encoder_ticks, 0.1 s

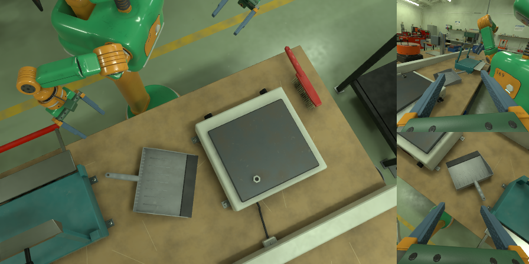R joints 152 11 42 111 -137 -103 49, 89 -372 1159, 43 -6 -90, -24 -97 -4, 80. L joints 84 46 -66 62 -16 95 -62, 367 82 1194, -30 -95 -7, -93 28 23, 80. Torso joints 812. Camera 485 -509 2048, -9 24 -97, 94 34 0
3782,2171,2529,3315,491,874,2601,80,3008,2568,1294,2751,1865,3127,1345,80,812

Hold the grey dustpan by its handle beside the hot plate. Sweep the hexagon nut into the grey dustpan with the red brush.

3782,2169,2524,3302,489,862,2608,80,3018,2565,1292,2746,1867,3130,1352,80,787
